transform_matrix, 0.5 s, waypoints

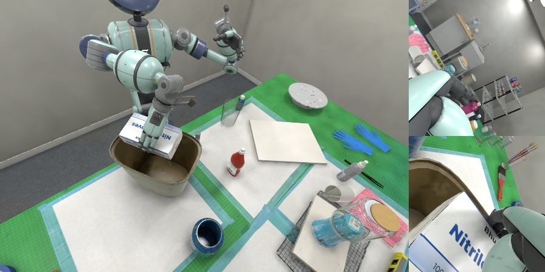R 645 -102 1112, -43 -4 -90, 68 -67 -30, 96, tips 15 -11 122, 21 114 117, 4 112 123, -12 111 120. L 461 274 1315, 63 -78 3, -77 -61 18, 96, tips 15 12 123, 21 -106 124, 4 -106 125, -13 -107 122. Camera 1086 -181 1661, -52 35 -78, 43 89 11
right matrix: 0.593 0.682 -0.428 0.645 0.743 -0.669 -0.036 -0.102 -0.311 -0.297 -0.903 1.112; gripper: 0.096; thumb: 0.015 -0.011 0.122; index: 0.021 0.114 0.117; middle: 0.004 0.112 0.123; ring: -0.012 0.111 0.120
left matrix: 0.123 -0.770 0.626 0.461 0.137 -0.611 -0.779 0.274 0.983 0.182 0.030 1.315; gripper: 0.096; thumb: 0.015 0.012 0.123; index: 0.021 -0.106 0.124; middle: 0.004 -0.106 0.125; ring: -0.013 -0.107 0.122

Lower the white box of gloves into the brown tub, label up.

right matrix: 0.594 0.680 -0.430 0.645 0.741 -0.670 -0.037 -0.103 -0.313 -0.297 -0.902 1.113; gripper: 0.094; thumb: 0.011 0.013 0.124; index: 0.022 0.103 0.121; middle: 0.005 0.097 0.125; ring: -0.011 0.101 0.123
left matrix: 0.121 -0.771 0.625 0.460 0.138 -0.611 -0.780 0.273 0.983 0.180 0.032 1.316
